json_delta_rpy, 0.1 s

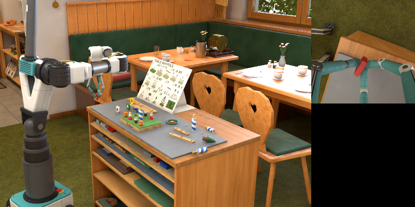R 554 149 828, 0 0 -100, 93 -37 0, 7, tips 0 -13 199, 5 6 197, -7 6 197. Base. Camera -986 -1862 1628, 68 66 -32, 69 -72 0

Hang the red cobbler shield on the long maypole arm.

{"arm": {"position": {"x": -2.7, "y": -21.6, "z": 14.3}, "rotation": {"roll": 0.1, "pitch": 0.0, "yaw": 0.5}, "grip": 0.00}}
